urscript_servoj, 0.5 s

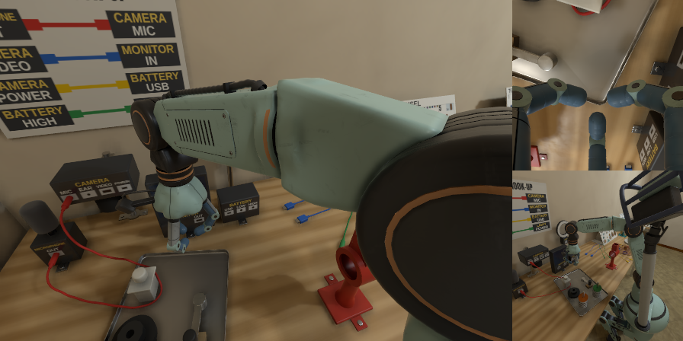R joints -30 7 84 -4 79 54, 433 222 113, -5 4 -100, 91 -41 -6, 23, tips 0 -20 133, 16 10 133, -17 9 133. Torso joints 25. Base. Camera 106 182 487, 78 -26 -56, -32 -95 0
servoj([-0.5184, 0.1232, 1.4576, -0.0654, 1.3717, 0.9412])
rq_move(214)
set_thumb([0.000, -0.020, 0.133])
set_index([0.016, 0.010, 0.133])
set_middle([-0.017, 0.009, 0.133])
set_torso([0.025])
set_base([0.000, 0.000, 0.0000])

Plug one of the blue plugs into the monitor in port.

servoj([-0.2021, 0.1458, 1.4089, 0.1141, 1.4728, 0.2781])
rq_move(221)
set_thumb([0.000, -0.019, 0.133])
set_index([0.015, 0.010, 0.133])
set_middle([-0.016, 0.009, 0.133])
set_base([0.000, 0.000, -0.0004])
